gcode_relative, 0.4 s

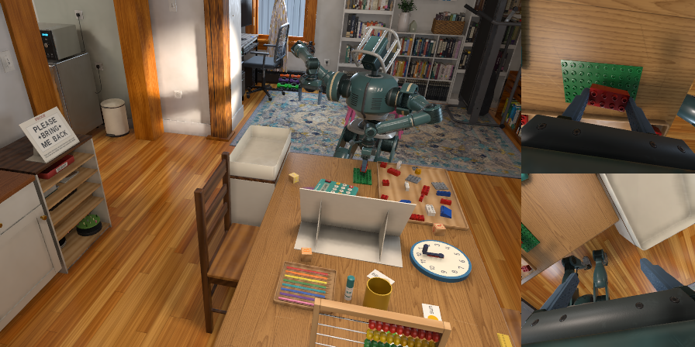R 321 -266 1054, 0 0 -100, 0 -100 0, 110. L 434 135 797, 0 0 -100, -98 -20 0, 62. Base. Camera 2262 609 1768, -74 -46 -49, -53 85 1

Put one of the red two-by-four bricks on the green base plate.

T2 G91 G1 X-8.0 Y-21.4 Z-12.4 A0.2 B0.1 C7.0 S52.6
